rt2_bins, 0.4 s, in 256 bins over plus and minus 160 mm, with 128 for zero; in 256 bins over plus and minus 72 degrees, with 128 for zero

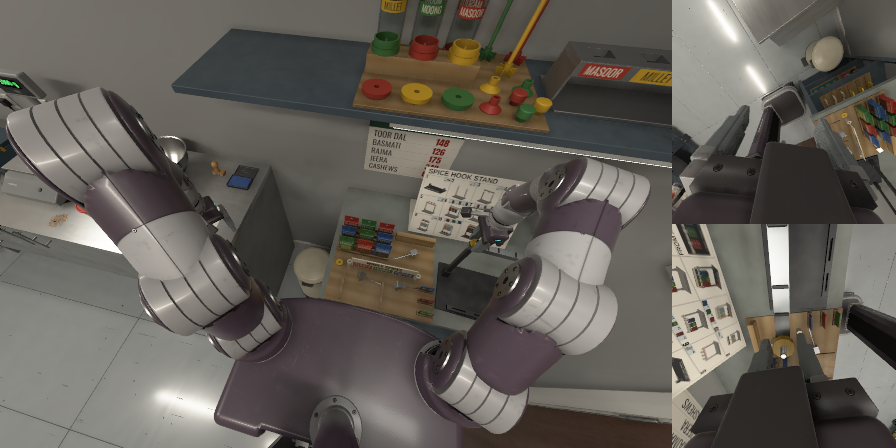R 472 -331 285, 1 0 -100, -100 -8 -1, 36. L 254 421 392, 0 1 -100, 76 -65 0, 94. Base. Camera 10 17 982, 52 13 -85, 24 -97 0

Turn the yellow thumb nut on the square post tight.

0 128 128 127 128 128 128 255 128 128 128 128 128 128 0 128 128 128
